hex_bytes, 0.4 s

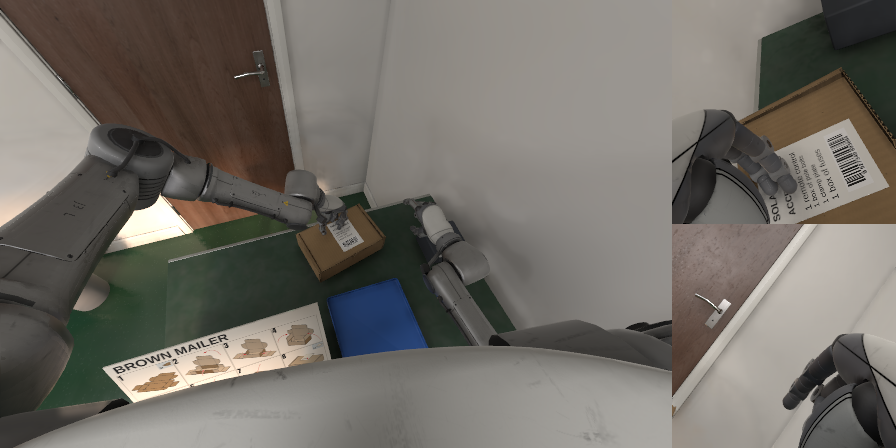R 223 663 453, -23 74 63, -25 -67 70, 46, tips 12 8 134, 16 93 136, 7 47 80, -11 43 71. L -15 727 448, -10 98 -18, -77 -19 -61, 44, tips 14 -24 134, 25 -78 136, 6 -90 137, -11 -78 131. Base. Head -9 57. Camera 833, 0 84 54, 100 0 0

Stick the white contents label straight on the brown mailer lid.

8008008008008008008F2800800800800800800800800800800800800ACB8898758008008009DB8008008008008008007FF8627F7800800800800800800800800
